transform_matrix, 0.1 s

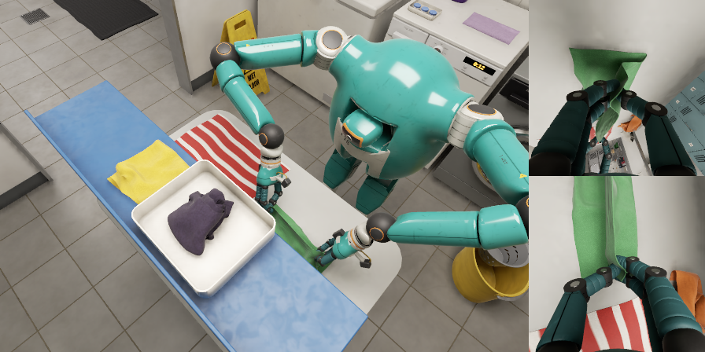R 469 -78 889, 36 35 -87, 93 -14 33, 0, tips 0 -3 143, 12 2 146, -12 1 145. L 485 137 889, 36 -35 -87, 93 14 33, 0, tips 0 3 145, 12 -4 147, -12 -3 146. Base. Camera 846 238 1809, -41 -37 -83, -70 72 2
right matrix: 0.003 0.934 0.357 0.469 0.928 -0.135 0.346 -0.078 0.372 0.330 -0.868 0.889; gripper: 0.000; thumb: 0.000 -0.003 0.143; index: 0.012 0.002 0.146; middle: -0.012 0.001 0.145
left matrix: -0.006 0.935 0.355 0.485 0.928 0.138 -0.346 0.137 -0.373 0.327 -0.868 0.889; gripper: 0.000; thumb: 0.000 0.003 0.145; index: 0.012 -0.004 0.147; middle: -0.012 -0.003 0.146
base: 0.000 0.000 0.000

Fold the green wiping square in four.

right matrix: 0.000 0.918 0.397 0.457 0.926 -0.149 0.346 -0.076 0.377 0.368 -0.850 0.876; thumb: 0.000 0.023 0.126; index: 0.012 -0.021 0.132; middle: -0.012 -0.019 0.133
left matrix: -0.006 0.918 0.398 0.476 0.928 0.153 -0.339 0.139 -0.372 0.367 -0.853 0.877; thumb: 0.000 -0.028 0.123; index: 0.012 0.022 0.131; middle: -0.012 0.021 0.132
